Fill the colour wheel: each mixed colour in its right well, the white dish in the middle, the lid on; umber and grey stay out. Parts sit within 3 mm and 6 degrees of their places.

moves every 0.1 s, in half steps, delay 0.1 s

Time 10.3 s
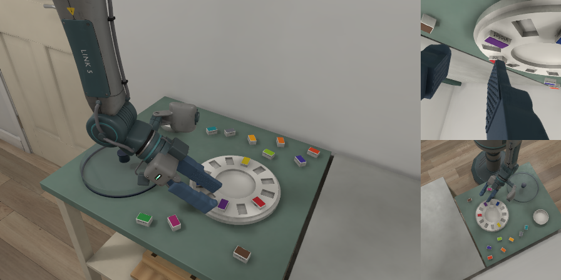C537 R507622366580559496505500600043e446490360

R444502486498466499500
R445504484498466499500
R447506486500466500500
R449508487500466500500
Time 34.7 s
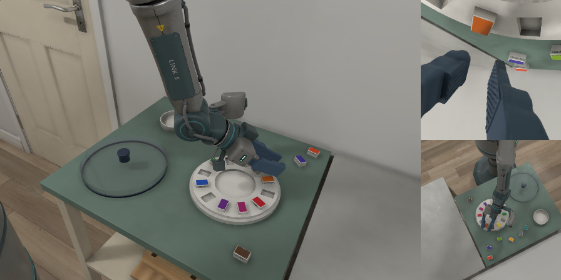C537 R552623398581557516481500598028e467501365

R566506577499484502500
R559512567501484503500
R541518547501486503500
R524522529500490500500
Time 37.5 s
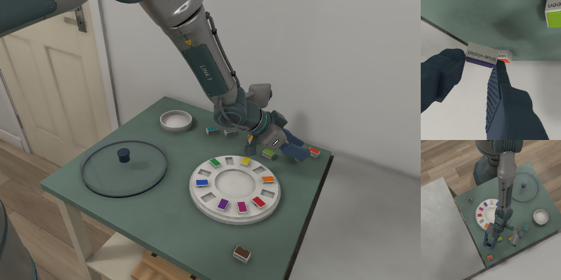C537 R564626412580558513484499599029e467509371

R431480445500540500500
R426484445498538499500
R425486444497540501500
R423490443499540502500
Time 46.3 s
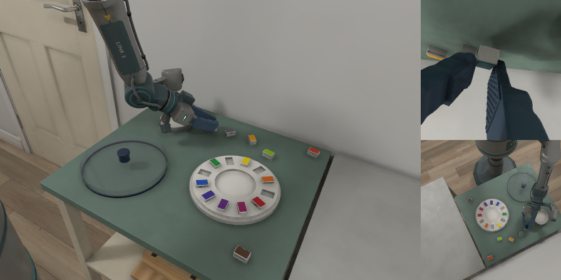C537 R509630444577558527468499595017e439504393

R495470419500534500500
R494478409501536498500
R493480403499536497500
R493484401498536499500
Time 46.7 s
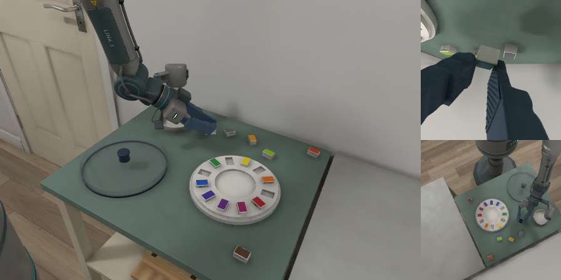C537 R509624428581558509491498600017e437498391

R493488401500536500500
R494492402501536498500
R494496406498536499500
R493502418498534499500
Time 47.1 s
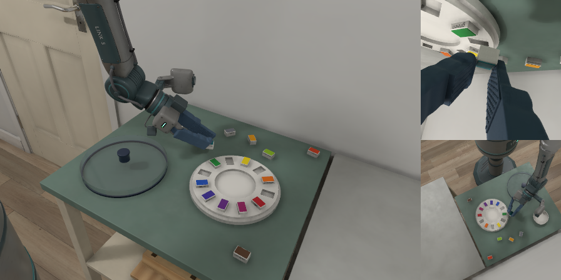C537 R507622407581557488516498599017e438495388

R494510435500530500500
R496516456501524498500
R498518474500516500500
R496512488498508499500
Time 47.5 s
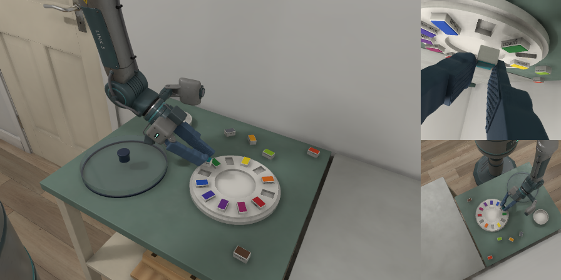C537 R507625396577557473535497594017e441498389

hold
hold
hold
R498506499501500503500
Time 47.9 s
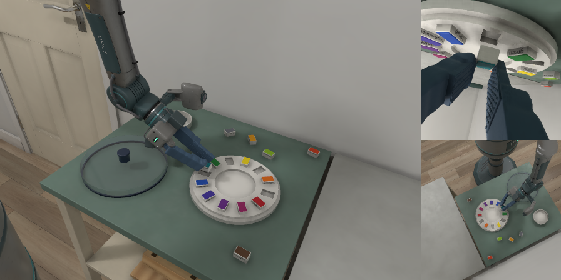C537 R506626395577557471537498593017e441499389

R499514497
R499514497
R498510499
R497508501
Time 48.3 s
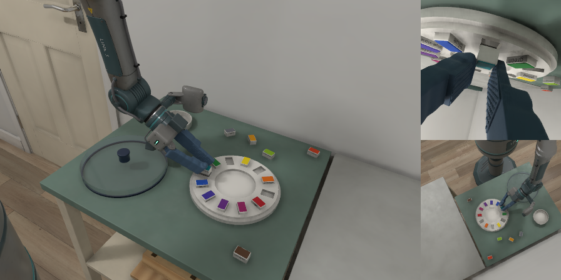C537 R507629395576558470537499593017e442501390

R497510498
hold
R498500499
hold
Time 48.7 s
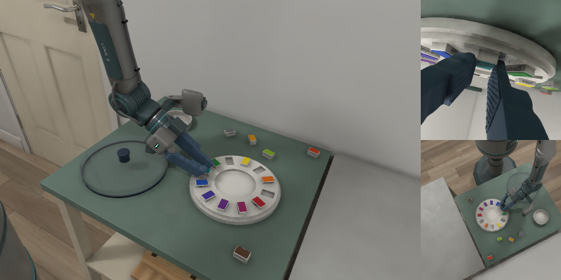C537 R506631395576558471537498593017e442503391

hold
R498498499500500500510
R498498499500500500506
hold
R497496498
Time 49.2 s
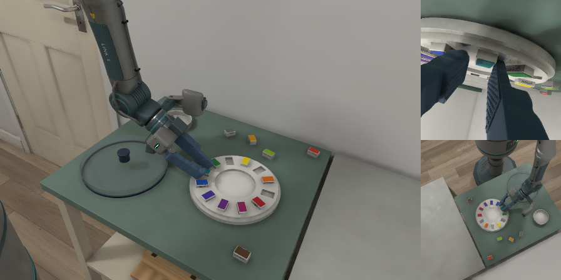C537 R507631395576558470537499593024e442503391

R497492498
R498476499
R502460501500498500500
R513456506500488500500
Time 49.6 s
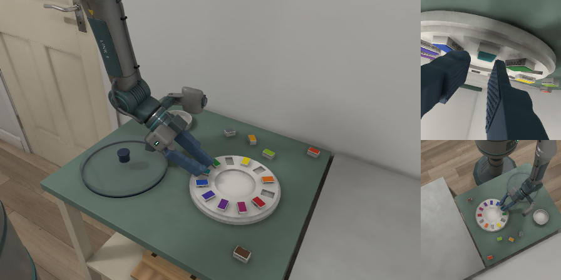C537 R507627395576558471537499593024e441499389

R528460512498476499520
R546468517498468499500
R564476524501464498500
R575484529501462498500
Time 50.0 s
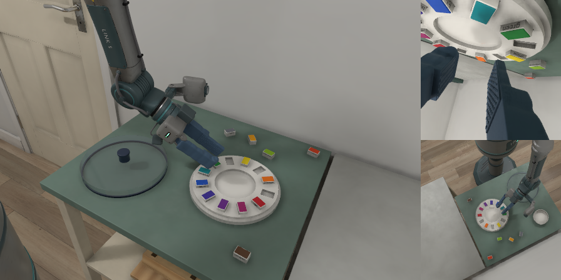C537 R516621399581557488516499599044e445493383

R578488531501460498500
R581492534500460500500
R583494535500460500500
R586498534501460498500
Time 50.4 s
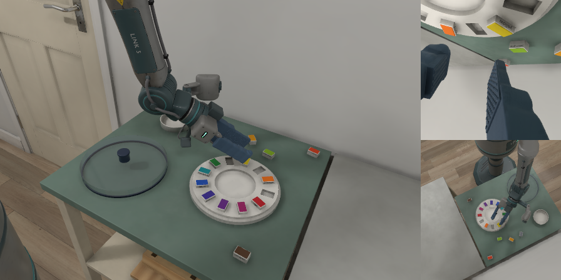C537 R534620406581557511487500599044e455494374

R587498535501460498500
R586500537501460498500
R584500536501462498500
R583502535501460498500
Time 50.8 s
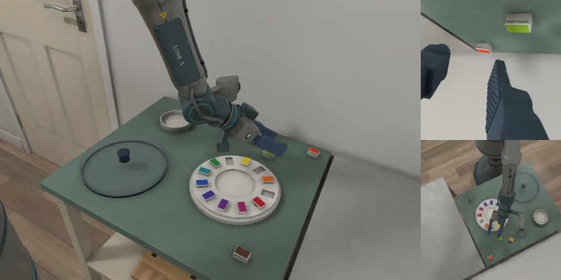C537 R553621414576557533460500592044e466500366

R581504534503460499500
R576508530503462499500
R570512529501462498500
R559516523500464500500
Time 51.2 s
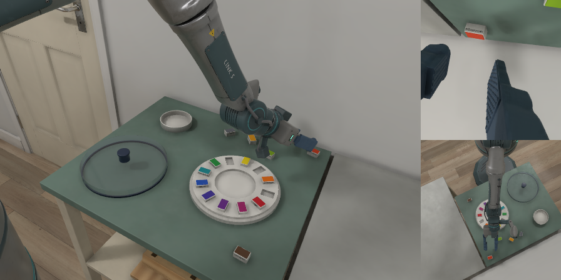C537 R569623422564556553436500577044e476512359

R548520518500468500500
R531520511501474498500
R514520505501482498500
R503512502500490500500
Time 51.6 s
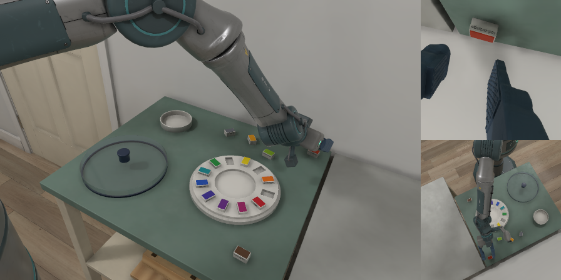C537 R577628425553556564423500563044e481524355

hold
hold
hold
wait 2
R494496498
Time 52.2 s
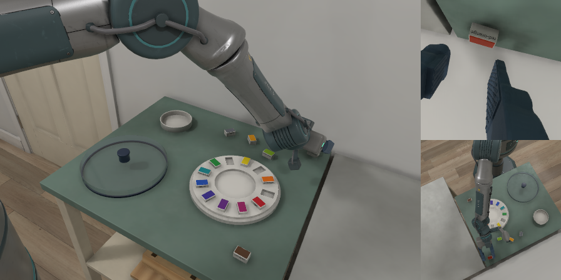C537 R578629425551556565422500562044e482525354

hold
hold
hold
R505518506
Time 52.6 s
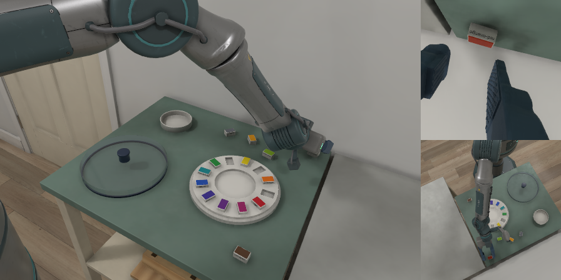C537 R577629425551556565422500562044e482525354

R512536511
R509534508
R506514502503500499480
hold
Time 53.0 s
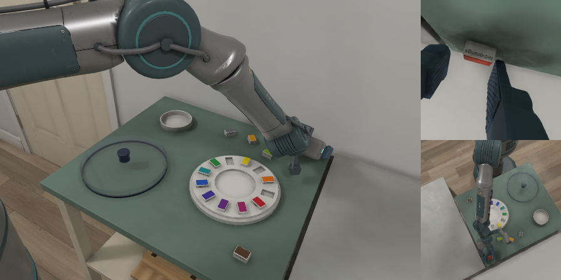C537 R580635427551556565421500562043e483534355

R499498497
hold
hold
R497496498500500500493
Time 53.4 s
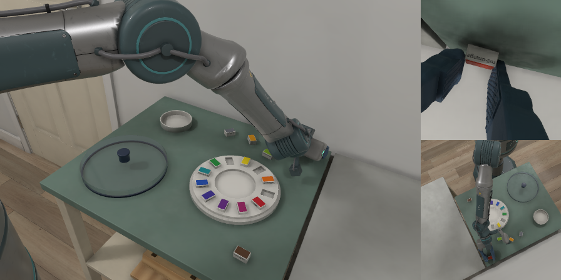C537 R580635427551556565422499562029e483534355

R497496498500500500504
hold
hold
R497484498
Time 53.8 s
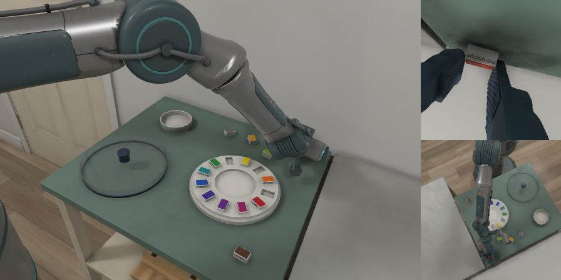C537 R580635427551556565421499562029e483534355

R495472494
R480458479500496500500
R463452462500490500500
R446454444500488500500
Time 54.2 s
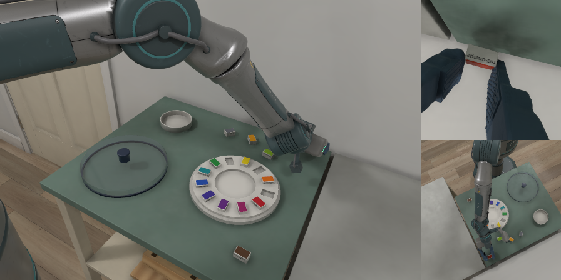C537 R577628423550555567420500560029e482524352

R433468432500488500500
R427478426502488501500
R427484423502486501500
R427488423502486501500
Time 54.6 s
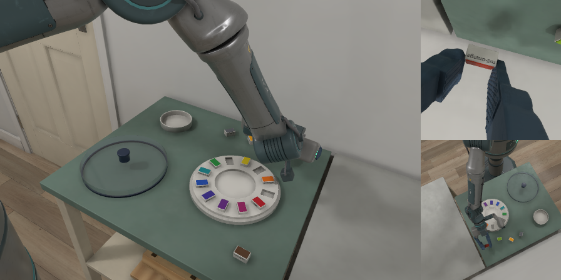C537 R563623408544555571415500553029e481509344

R427490423500486500500
R427492423500488500500
R427496423501488503500
R432504429501486503500
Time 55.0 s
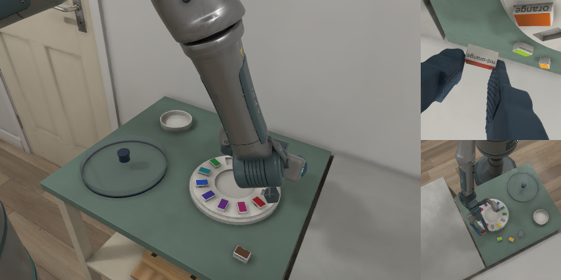C537 R548621392538555575411500546029e481501333

R440512439502486501500
R457522456500490500500
R474526475500492500500
R488516489
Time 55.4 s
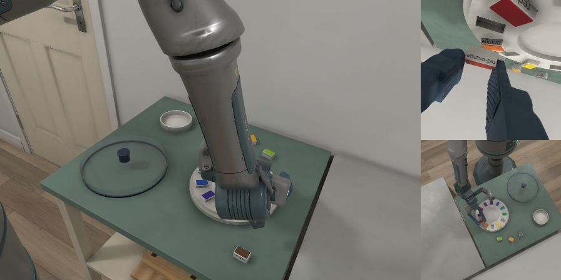C537 R538626382532554578408499539029e482502327

hold
hold
hold
R498508499499500502500
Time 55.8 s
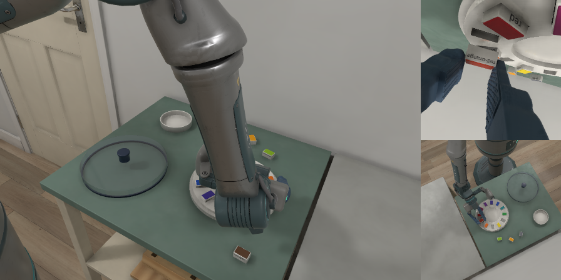C537 R538626382531555578407499538029e483502326

R501516498
R501516498
R498510499
R498508499
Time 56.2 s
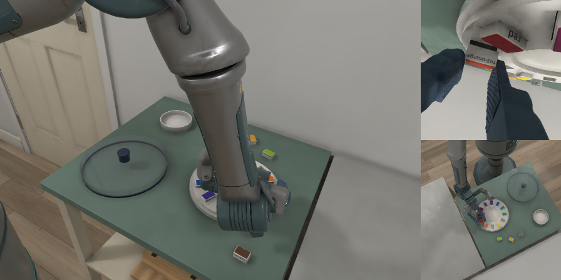C537 R539630382531555578407499538029e484505326

R498506499
R498504499
hold
hold
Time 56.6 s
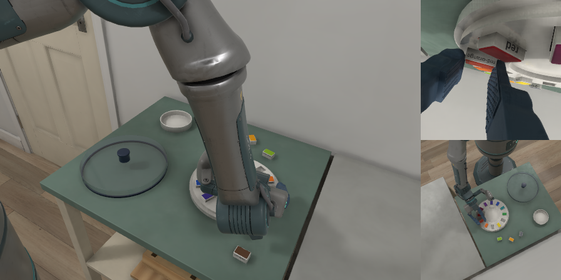C537 R539631382531555577407499538029e484507327

R497496498
R497496498500500500510
R498496499500500500507
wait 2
R497494498
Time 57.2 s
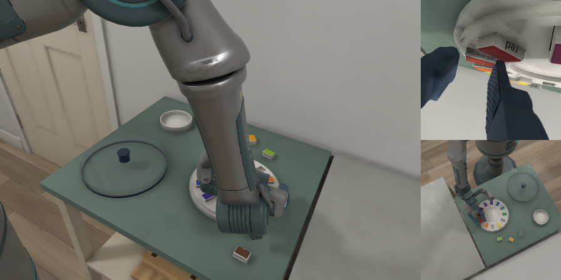C537 R539631382531555577407499538036e484507327

R497478498
R495460504500498500500
R492450529500488500500
R492456558498478499496
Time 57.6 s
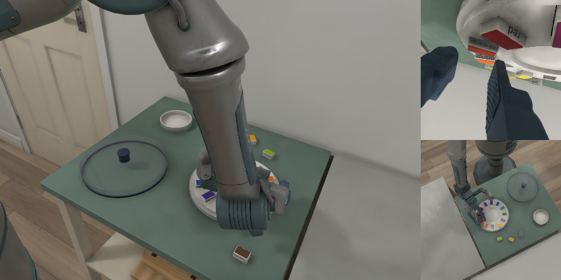C537 R538626383530555578407499537036e482501327

R493470585498474499500
R489484601500472500500
R486494609500472500500
R487498607498474499500
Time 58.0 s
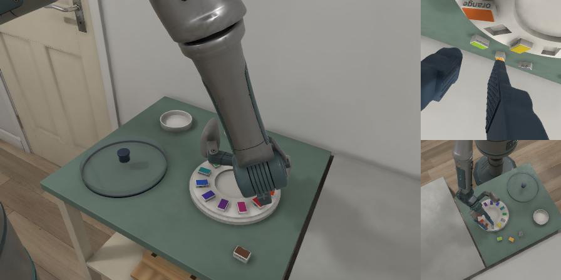C537 R537621402514556582402499518032e481503338

R487502607498474499500
R488506606500474500500
R489512597501476498500
R491518581499478497500
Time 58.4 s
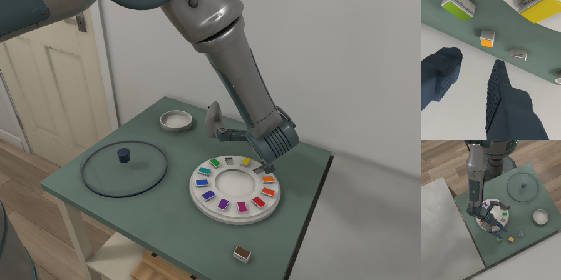C537 R535623425498557582400499498032e480513350

R493524556499482497500
R495524533501486498500
R497516512
hold
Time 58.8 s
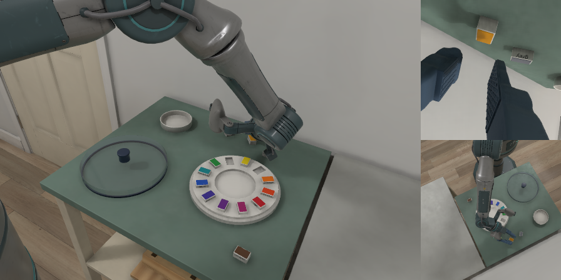C537 R534629436488558581401500486032e481523355

R497496498500500500500
hold
hold
R502516508
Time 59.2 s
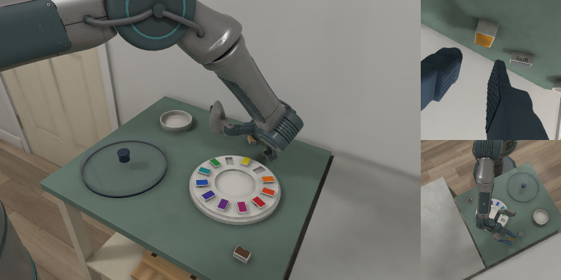C537 R533629436488558581401500485032e481523355

R505532518
R503532517
R502514508501502498481
R500502500
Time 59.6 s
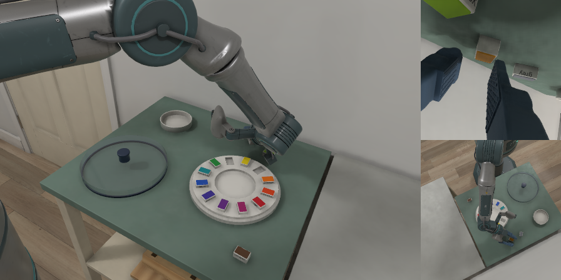C537 R535635439488558581401500485032e481530357

hold
hold
hold
R498496499500500500493
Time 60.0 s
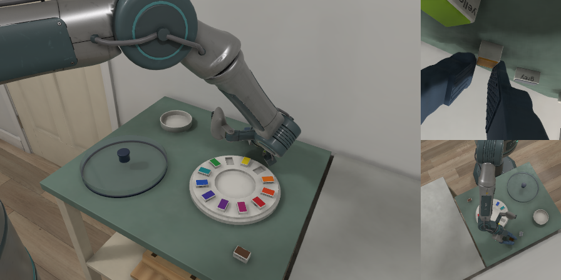C537 R535635439489557581401500486018e481530357

R498496499500500500504
hold
hold
R498484499
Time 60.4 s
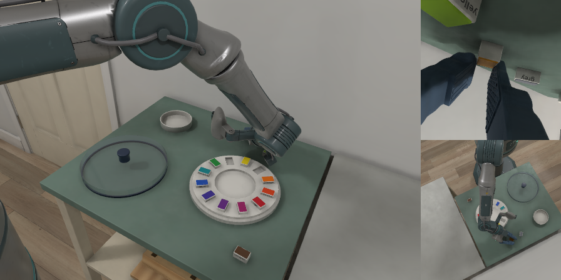C537 R535635439489557581401500486017e481530357

R498474496500502500500
R500466490500512500500
R501468484502522501500
R504470473502530501500
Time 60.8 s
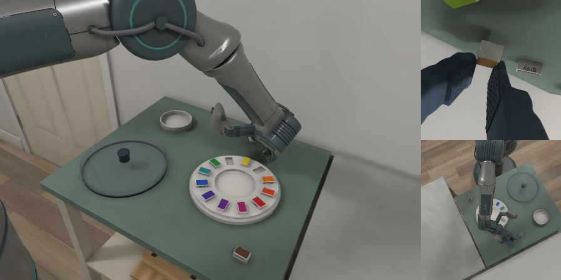C537 R535630438494557582400500492018e480522356

R506476463500534500500
R507478454500534500500
R507482451500534500500
R508486450500536500500
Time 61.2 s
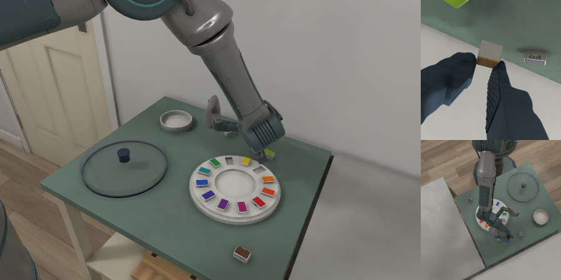C537 R537626430514557581401500517018e478510354

R508488450500536500500
R506488448500536500500
R506490448500536500500
R508492450500536500500
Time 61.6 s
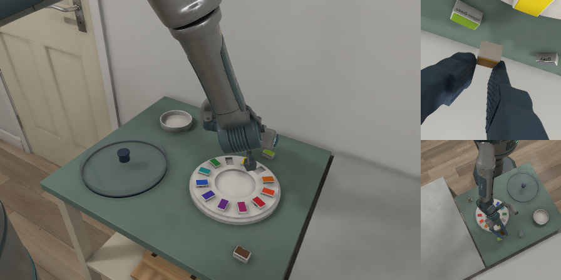C537 R539624420535557575409499542018e475502352

R508492450500536500500
R507494451500536500500
R507498454501536498500
R505504460501532498500
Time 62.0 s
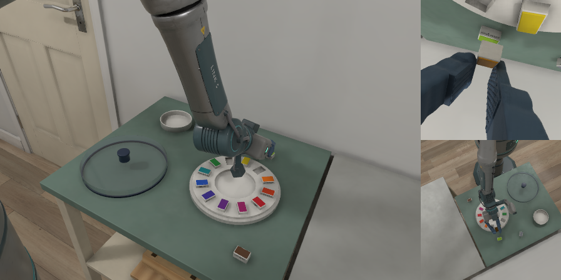C537 R541623409553557563424499565018e473498352

R504508469500530500500
R502510479500524500500
R500510490500516500500
R499506494500508500500
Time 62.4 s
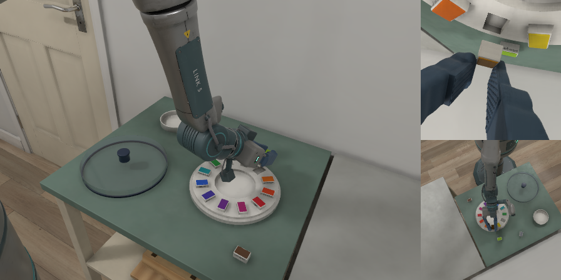C537 R542626403564557552438499578018e472499355

hold
hold
hold
R496506499
R496516499498500499500
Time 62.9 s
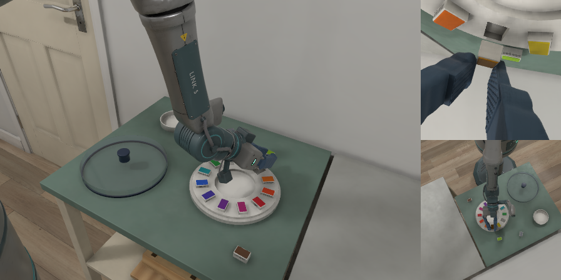C537 R542626403565557550439499580018e472500356

R496516499
R497510498
R497508498
R498508499
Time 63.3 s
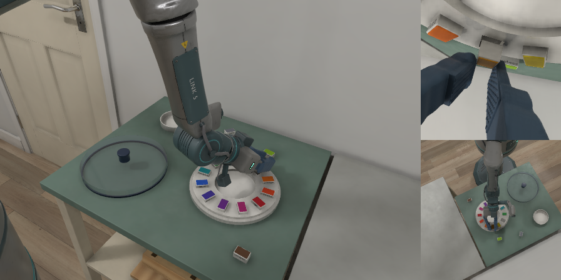C537 R541630403565557550439500580018e473503357

R498504499
hold
hold
hold
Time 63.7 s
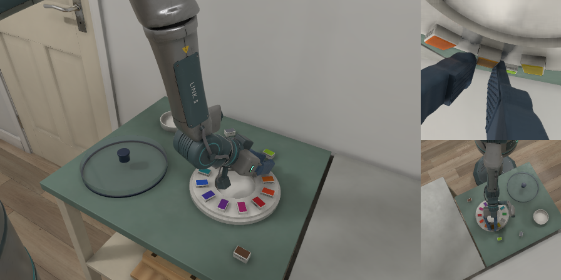C537 R541631403565557550439500580018e473504357

R498498499500500500510
R498498499500500500506
hold
hold
hold
